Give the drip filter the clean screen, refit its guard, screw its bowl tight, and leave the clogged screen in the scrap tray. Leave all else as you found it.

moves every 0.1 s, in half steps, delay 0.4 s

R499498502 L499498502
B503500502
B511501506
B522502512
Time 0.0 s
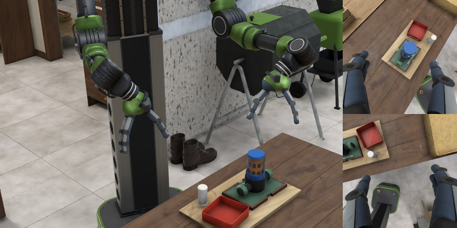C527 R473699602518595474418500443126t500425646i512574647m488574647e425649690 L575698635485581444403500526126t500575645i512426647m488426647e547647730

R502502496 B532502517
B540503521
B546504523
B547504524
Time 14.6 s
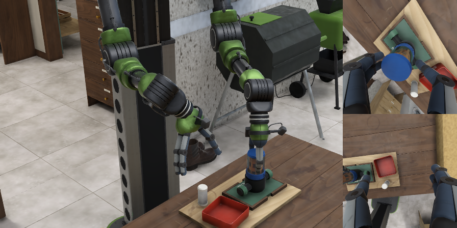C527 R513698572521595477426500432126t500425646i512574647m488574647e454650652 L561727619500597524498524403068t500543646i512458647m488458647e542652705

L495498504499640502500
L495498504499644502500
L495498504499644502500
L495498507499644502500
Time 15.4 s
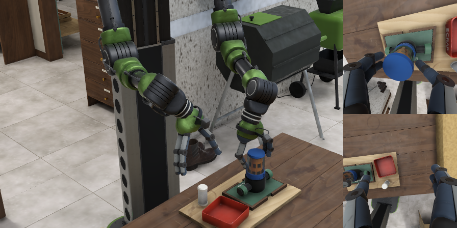C527 R513698572521595477426500432126t500425646i512574647m488574647e454650652 L560727619523597510412525460068t500543646i512458647m488458647e543651704

L501498506502644501500
L503498507502644501500
L503498507502644501500
L504498505502644501500
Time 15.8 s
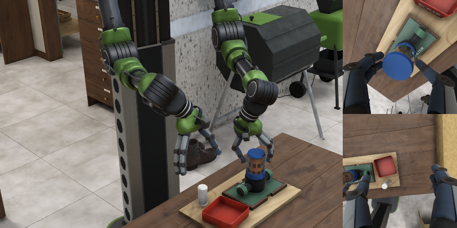C527 R513698572521595477426500432126t500425646i512574647m488574647e454650652 L560727620523597490411525537068t500543646i512458647m488458647e544650702

L504498505500644500500
L505498503501644498500
L503498502501646498500
L503498499501646498500
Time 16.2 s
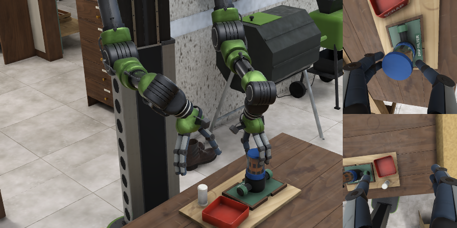C527 R513698571521595477426500432126t500425646i512574647m488574647e454650652 L561727620509597477467525591068t500543646i512458647m488458647e544650700

L503498499501646498500
L503498499501644498500
L501498498500644500500
L501498498500644500500
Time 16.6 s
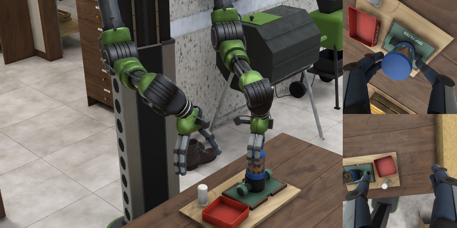C527 R513698572521595477426500432126t500425646i512574647m488574647e454650652 L561727620489597478544525587068t500543646i512458647m488458647e543650700

L501498498500644500500
L499498497498644499500
L497498498498644499500
L497498498498640499500
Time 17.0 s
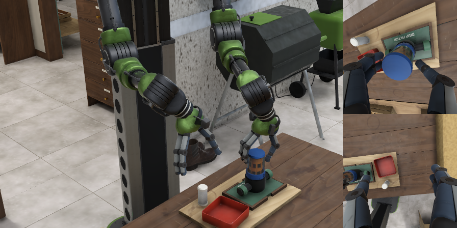C527 R513698572521595477426500432126t500425646i512574647m488574647e454650652 L561727620476597493593525527068t500543646i512458647m488458647e542651702

L498498499498616499500
L500498500498586499500t500496500i500504500m500504500
L499498502498552499500t500488500i500512500m500512500
Lt500488500i500512500m500512500
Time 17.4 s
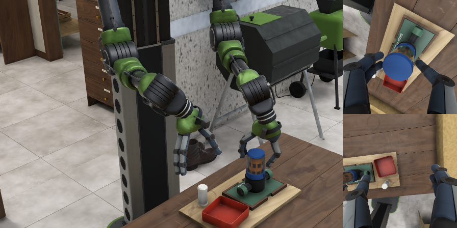C527 R513698572521595477426500432126t500425646i512574647m488574647e454650652 L561727619478597513583525450068t500543646i512458647m488458647e542652705

Lt500488500i500512500m500512500
Lt500492498i500504499m500505499
Lt500478493i500514496m500515496
Lt500466487i500524493m500524492
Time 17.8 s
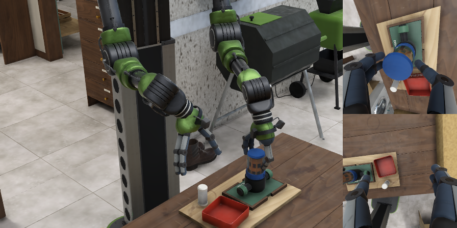C527 R513698572521595477426500432126t500425646i512574647m488574647e454650652 L561727619489597522543525413060t500539646i512462647m488462647e542653706

Lt500466487i500524493m500525492
Lt500465487i500527492m500528492
L499496504500488500500
L499496504500464500500
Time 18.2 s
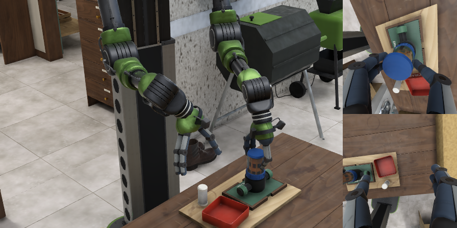C527 R513698571521595477426500432126t500425646i512574647m488574647e454650652 L561727619490597522540524412051t500535646i512467647m488466647e542653706

L501496506500430500500
L503496507500396500500
L504496508500372500500
L504496508500358500500
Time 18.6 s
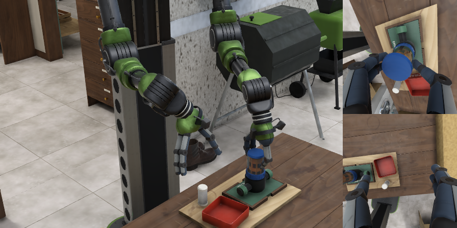C527 R513698571521595477426500432126t500425646i512574647m488574647e454650652 L561727619490597522541524412050t500534645i512467647m488466647e542653706

L503496509500354500500
L503496509500352500500
L503496509500354500500
L500496510502354501500
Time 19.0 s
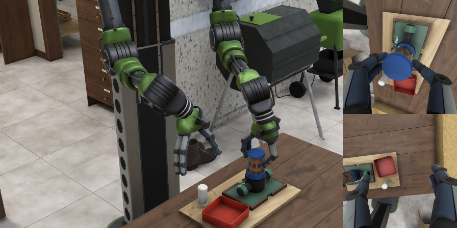C527 R513698571521595477426500432126t500425646i512574647m488574647e454650652 L561727619481597515577524441050t500534645i512468647m488467647e541652706

L500496510502354501500
L499496509502354501500
L499496509502356501500
L499496509500356500500
